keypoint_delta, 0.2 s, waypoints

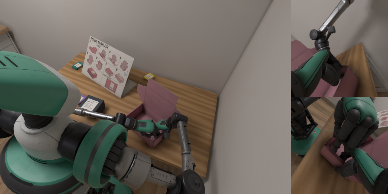R 148 908 510, 17 98 -12, -83 20 52, 6, tips 16 34 125, 23 56 125, 6 53 123, -10 43 57, -22 41 51. L 102 848 473, 50 87 -1, -86 50 3, 0, tips 21 -44 81, 16 -52 126, 6 -44 74, -10 -40 66, -22 -39 60. Base. Camera 937, 5 74 67, 100 -6 0

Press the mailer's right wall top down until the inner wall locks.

R502500501492501503502498498t500513496i500493497m500499500r500500500l500500500 L498520501492502500493504500t500500500i502512496m500500500r500499500l501500499 B500500500
